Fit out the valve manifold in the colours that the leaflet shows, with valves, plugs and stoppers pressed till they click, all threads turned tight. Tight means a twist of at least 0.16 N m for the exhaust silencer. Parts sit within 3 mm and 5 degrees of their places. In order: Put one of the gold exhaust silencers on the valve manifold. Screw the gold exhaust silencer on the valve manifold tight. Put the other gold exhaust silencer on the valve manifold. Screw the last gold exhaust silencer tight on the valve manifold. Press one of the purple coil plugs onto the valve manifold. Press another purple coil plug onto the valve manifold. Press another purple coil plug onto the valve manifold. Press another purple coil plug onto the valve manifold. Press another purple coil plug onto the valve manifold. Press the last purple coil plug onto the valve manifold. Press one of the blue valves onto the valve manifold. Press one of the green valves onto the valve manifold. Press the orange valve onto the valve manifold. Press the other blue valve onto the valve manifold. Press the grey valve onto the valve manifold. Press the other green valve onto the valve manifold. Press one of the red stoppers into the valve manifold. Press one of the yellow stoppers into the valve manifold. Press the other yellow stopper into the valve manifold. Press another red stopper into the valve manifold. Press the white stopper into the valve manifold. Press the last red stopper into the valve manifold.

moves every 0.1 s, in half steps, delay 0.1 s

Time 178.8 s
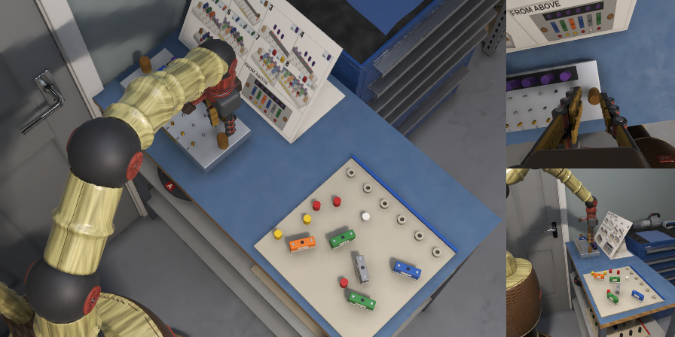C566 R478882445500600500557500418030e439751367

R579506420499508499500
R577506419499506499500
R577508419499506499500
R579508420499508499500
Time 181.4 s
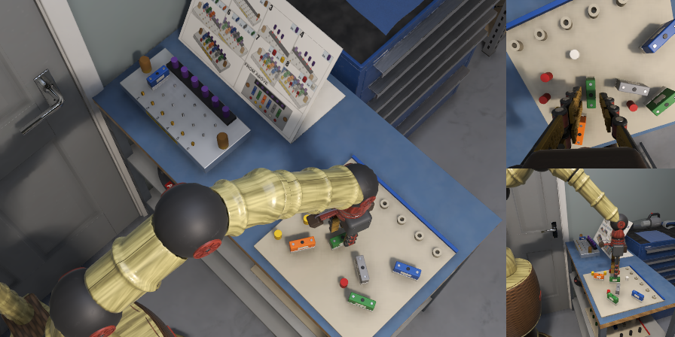C566 R541892383500600500540500408030e470755343

R499514499
R500530497
R500530497
R500516497
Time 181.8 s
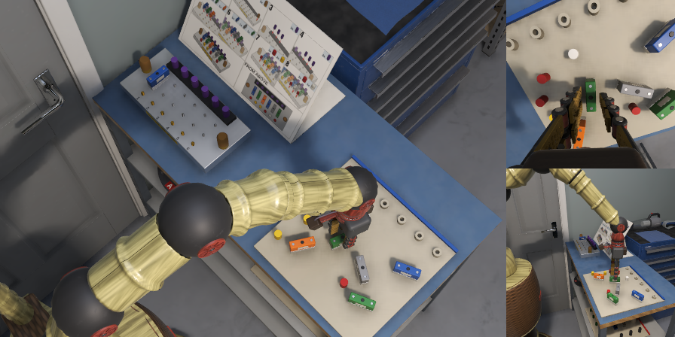C566 R541897383500600500540500408030e472757344

R497510497
R497510497
hold
R499500499
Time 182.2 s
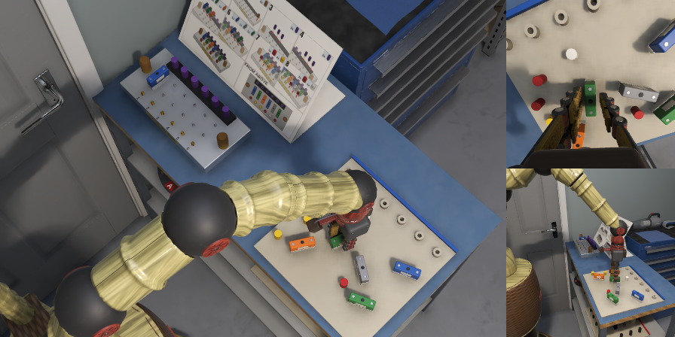C566 R541899383500600500540500408030e473758344

hold
R499496499500502500470
hold
R499496499
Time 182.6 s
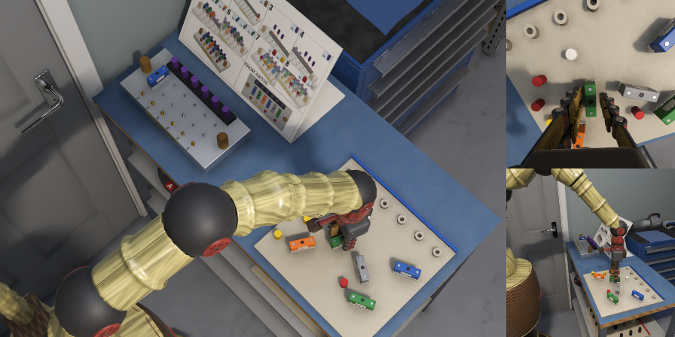C566 R541899383500600500539500408030e473758344

hold
hold
hold
hold
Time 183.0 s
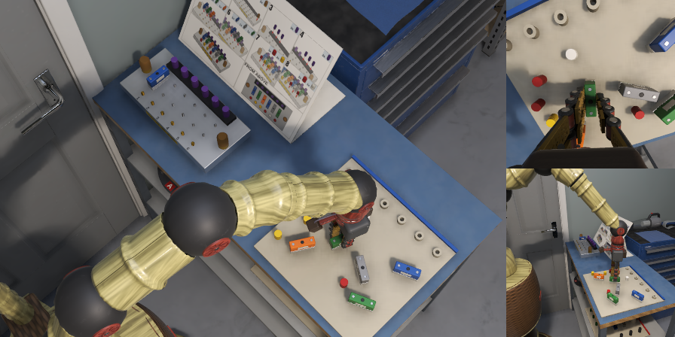C566 R541899383500600500539500408018e473758344

hold
hold
hold
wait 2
R499478499
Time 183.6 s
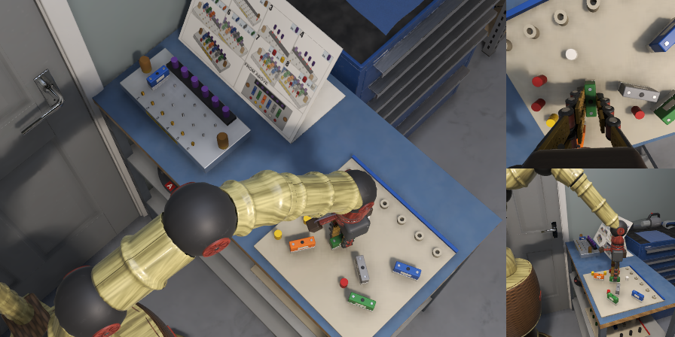C566 R541899383500600500539500408017e473758344

R499454499
R494426503
R483416509500498500500
R461424532500496500500
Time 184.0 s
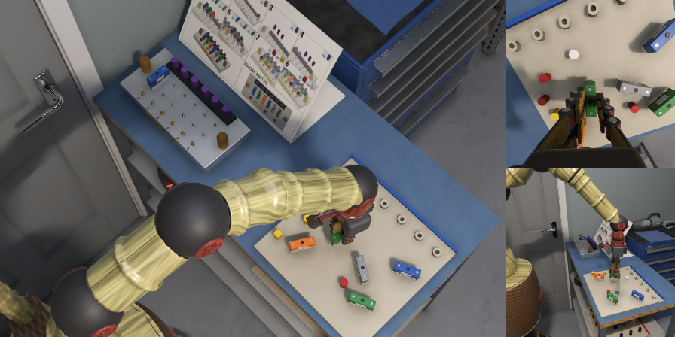C566 R540889383500600500539500408017e467752342

R438442557500494500500
R423466573500494500500
R419480580500492500500
R416488580500492503500
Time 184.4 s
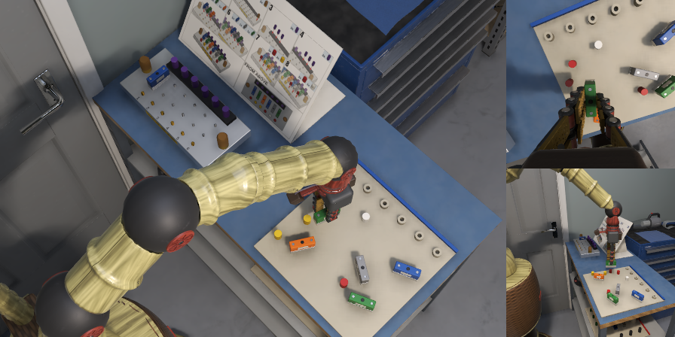C566 R529879393501600500543500410017e459748344

R417488578500492503500
R417488576501492501500
R417490576501492501500
R417490576501492501500
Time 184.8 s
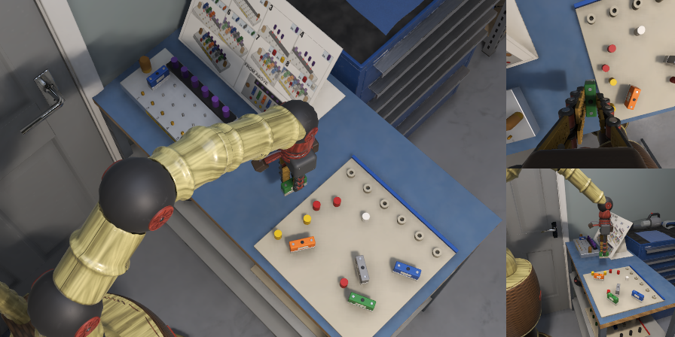C566 R510877413501600499549499413017e449746351

R416492577501492501500
R417492578501492501500
R418492577501492501500
R418490577503492503500
